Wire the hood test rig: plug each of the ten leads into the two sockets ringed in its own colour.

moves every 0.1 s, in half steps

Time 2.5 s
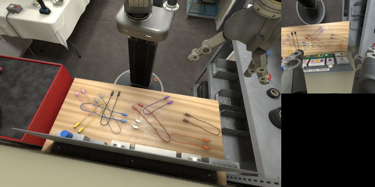C563 R562585326500600500596500471152t500407676i530622660m500590678r470622660e502500403

E499500
E486498
E462494
E440490
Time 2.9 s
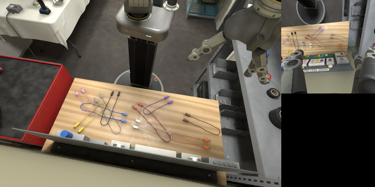C563 R562585326500600500596500471152t500407676i530622660m500590678r470622660e502500403

E434489
E450492
hold
hold
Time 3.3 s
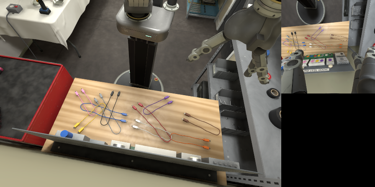C563 R562585326500600500596500471152t500407676i530622660m500590678r470622660e502500403

hold
hold
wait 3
R500504500
R500510500e500510500
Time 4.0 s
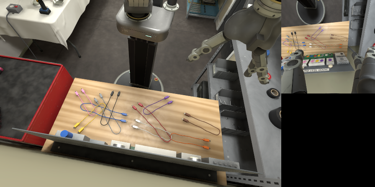C563 R562585326500600500596500471152t500407676i530622660m500590678r470622660e502500403

R500520500e500522500
R498528501e501530502
R498534501e500536500
R500542500e500540500
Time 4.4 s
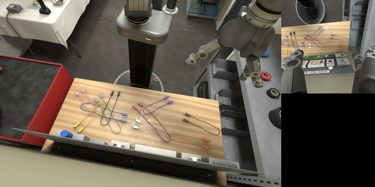C563 R562591326500600500596500471152t500407676i530622660m500590678r470622660e502506403

R500550500e499542498
R500550500e499542498
R500544500e500540500
R500538500e500540500
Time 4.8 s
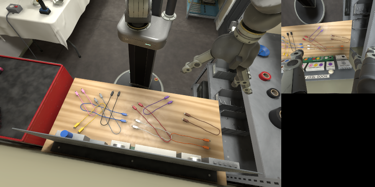C563 R562602326500600500596500471152t500407676i530622660m500590678r470622660e502516402

R500538500e500540500
R500540500e500540500
R500538500e500540500
R498540501e500540500
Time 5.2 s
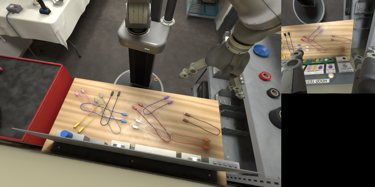C563 R562611326500600500596500471152t500407676i530622660m500590678r470622660e502525402

R498538501e500540500
R500538500e501540502
R500540500e500540500
R500540500e500540500
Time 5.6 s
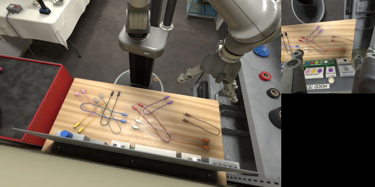C563 R562620326500600500596500471152t500407676i530622660m500590678r470622660e502534402

R500540500e500540500
R500538500e500540500
R498540501e500540500
R498540501e500540500
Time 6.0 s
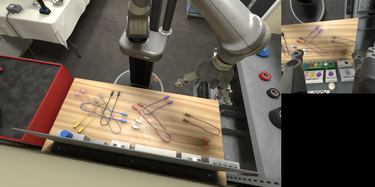C563 R562629326500600500596500471152t500407676i530622660m500590678r470622660e502543402

R500538500e500540500
R500536500e500540500
R500540500e500540500
R500540500e500540500
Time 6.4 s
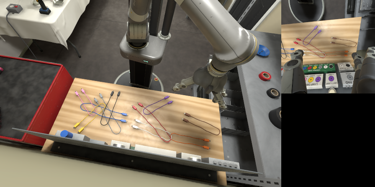C563 R562638326500600500596500471152t500407676i530622660m500590678r470622660e502551402

R501540502e500540500
R500540500e500540500
R500540500e500540500
R500538500e500540500
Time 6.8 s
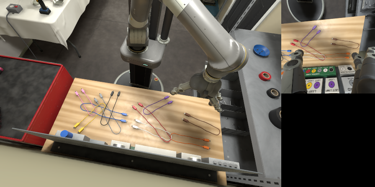C563 R562647326500600500596500471152t500407676i530622660m500590678r470622660e502560402

R498532501e501540502
R498524501e499536504
R500516500e501524502
Re500510500
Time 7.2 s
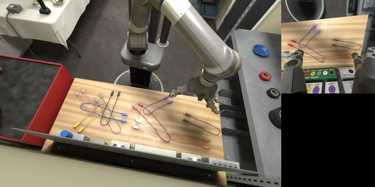C563 R562652326500600500596500471152t500407676i530622660m500590678r470622660e502568403

R500502500
hold
hold
R476506503500506500500
R449510502500510500500
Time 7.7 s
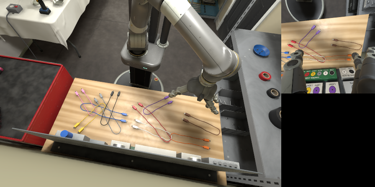C563 R560653326500600500595500469152t500407676i530622660m500590678r470622660e502568404

R422512504502516499500
R404516505502520499500
R397518505500520500500
R397516505500520500500
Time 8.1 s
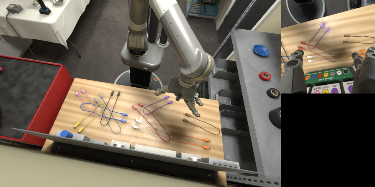C563 R540656327501600500590500456152t500407676i530622660m500590678r470622660e498565413

R397518505502520499500
R397518503502520501500
R397516505501522502500
R399516504501522502500
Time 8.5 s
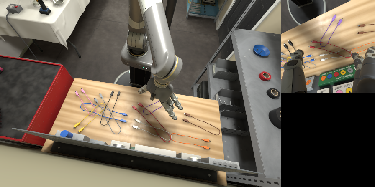C563 R517660328501600501582500442152t500407676i530622660m500590678r470622660e495563419

R399518504500520500500
R397518503500520500500
R397516505501520502500
R397518505501520502500
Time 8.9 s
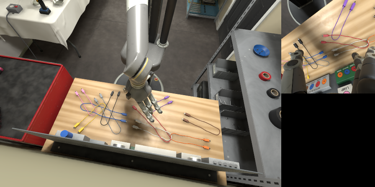C563 R495664329502600501572500430152t500407676i530622660m500590678r470622660e493563421

R397518503501518502500
R397518503501518502500
R399516504499520502500
R399516504499520502500
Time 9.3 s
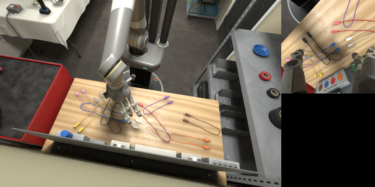C563 R472668329501600501560500420152t500407676i530622660m500590678r470622660e489563419

R399516504499518502500
R401518502501518502500
R417514501501516502500
R440510503499512502500
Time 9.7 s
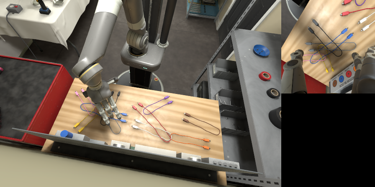C563 R451672330501600501549500413152t500407676i530622660m500590678r470622660e483565415

R470504503
hold
hold
R500500500500500500500
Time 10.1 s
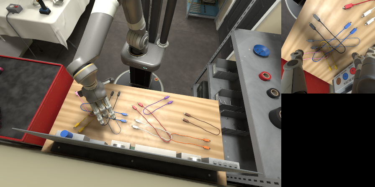C563 R447672330500600500547500412152t500407676i530622660m500590678r470622660e483565414

hold
hold
hold
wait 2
R517504493500486500500t500508500i500503497m500492500r500503497
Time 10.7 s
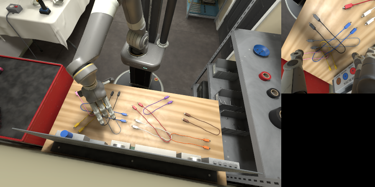C563 R447672330500600500547500412152t500407676i530622660m500590678r470622660e482565414

R538508487498470501500t500512500m500488500
R557514479499458502500t500511500m500489500
R568514476497448503500t500509499m500490499
R571516473496444501500t500508499m500489499
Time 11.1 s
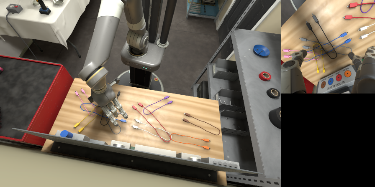C563 R458675326499600498572500430134t500420676i530621660m500577678r470621660e484565413

R572516475496444501500t500507500m500489500
R570516476496442501500t500507500m500488500
R570516476496442499500t500507500m500487500
R570516476496444499500t500507500m500488500
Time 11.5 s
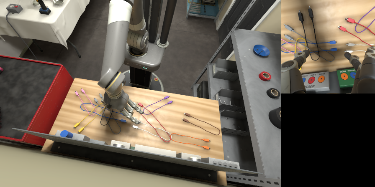C563 R474678320500600496595499468111t500428676i530621660m500563678r470621660e486566411

R568516476496444499500t500508500m500488500
R571516478496444499500t500508500m500488500
R568516476495444497500t500509500m500488496
R566514477495444497500t500509499m500488490
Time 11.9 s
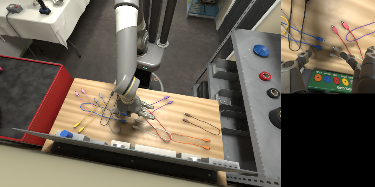C563 R489682315503600493599498512089t500436676i530621660m500548677r470621660e486567407

R566516477495444497500t500510500m500487484
R567516479497444497500t500510500m500488486
R565514479497444497500t500510500m500489491
R563514480496444495500t500511495m500490496
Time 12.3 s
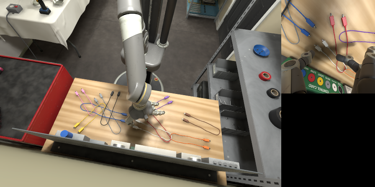C563 R504686310508599493585497553062t500446676i530621660m500532661r470621660e485569400

R563514480496444495500t500512490m500490499
R561516480496444495500t500512486m500495500
R563516480496442495500t500512485m500495500
R563518482498442494500t500511490m500496500
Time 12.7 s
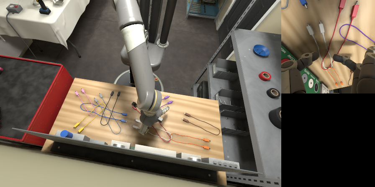C563 R518689306514599496553496585039t500462663i530621660m500524660r470621660e482574392

R561520482498446494500t500508495
R550522486499456496500t500506499
R535520490499468496500t500505500
R519512494499484498500t500508500
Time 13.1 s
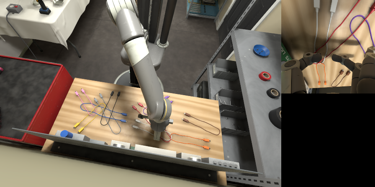C563 R530694302517598501521495598027t500470658i530621660m500521660r470621660e481580382

R506504498499496498500t500506500
Rt500505500
Rt500500499i500503497m500497499r500503497
Rt500502498i500500499m500493497r500500499
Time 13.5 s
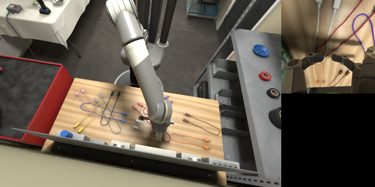C563 R530694302518598501519495598021t500476658i530621660m500520660r470621660e481581381

Rt500500499i500504497m500498499r500504497
Rt500501501i500503497m500502501r500503497
Rt500501501i500506494r500506494
hold
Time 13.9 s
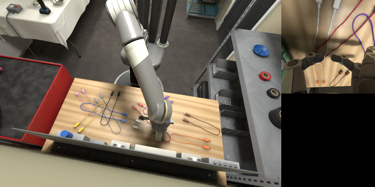C563 R530694302518598501519495598019t500476658i530620662m500519660r470619662e481581381

Ri500505496r500505496
Rm500501500
hold
Ri500504496r500504496
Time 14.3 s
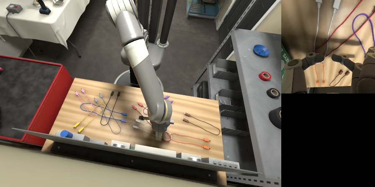C563 R530694302518598501519495598020t500477658i530622659m500520660r470622659e481581381

R498504501
R496512499
R494524500i500504496r500504496
R494532500
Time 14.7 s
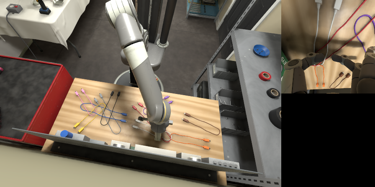C563 R530698302518598501519495598020t500477658i530621660m500520660r470621660e480582380

R494532500
R494526502
R496516501
R498506501
